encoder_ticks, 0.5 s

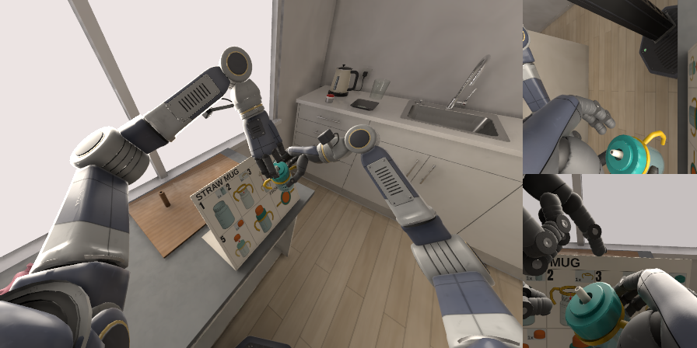R joints 23 70 -51 77 87 -76 11, 537 17 267, -31 46 -83, 75 66 9, 52, tips 12 14 124, 22 81 126, 4 82 126, -12 80 121, -27 76 109. L joints 23 102 -68 64 122 -104 -120, 508 55 338, 38 -32 -86, 91 31 28, 65, tips 14 -5 125, 23 -86 126, 6 -86 126, -10 -41 66, -21 -39 59. Torso joints 538. Base. Head 10 40. Camera 118 14 628, 75 13 -65, 17 -99 0
2309,2845,1465,2921,3040,1188,2170,52,12,14,124,22,81,126,4,82,126,-12,80,121,-27,76,109,2314,3208,1272,2771,3433,865,685,65,14,-5,125,23,-86,126,6,-86,126,-10,-41,66,-21,-39,59,538,0,0,2048,2157,2505

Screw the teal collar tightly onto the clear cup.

2393,2813,1467,3042,2969,1228,2312,37,19,57,111,21,58,121,4,67,123,-12,75,121,-27,76,109,2558,3105,1319,3049,3415,1235,1110,61,15,-8,125,24,-85,126,6,-85,125,-10,-40,66,-21,-40,59,535,0,0,2048,2155,2505
